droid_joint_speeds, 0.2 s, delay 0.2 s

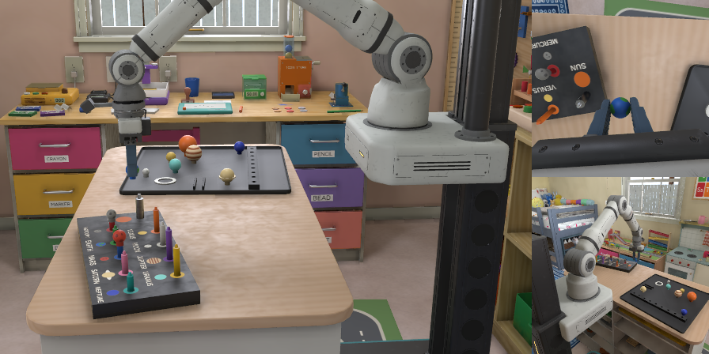R joints -11 52 80 0 48 4, 688 120 115, 0 0 -100, 12 -99 0, 28. Torso joints 568. Base. Camera 527 1598 553, -9 -95 -30, -100 9 1

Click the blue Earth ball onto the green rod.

[-0.33, 0.18, -0.43, 0.00, 0.25, 0.33, 1.00, 0.000, 0.000, 0.000, 0.00]
